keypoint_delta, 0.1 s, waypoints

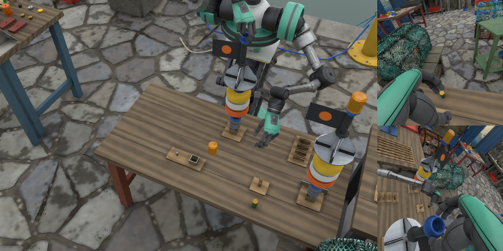R 223 877 1263, 0 100 0, 40 0 -91, 45, tips 15 16 124, 24 76 125, 6 77 125, -10 41 64, -22 39 58. L 277 1211 966, -42 90 -4, -8 1 100, 44, tips 15 -18 125, 24 -76 126, 6 -77 126, -10 -40 66, -21 -39 59. Base. Camera 1523, -1 76 65, 100 2 0

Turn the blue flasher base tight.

R499500500469500460532500540t500503500i500497500m500498500r500500501l500500502 L500500499501500497500500506t500500500i501500500r500499500l500500500 B501499500
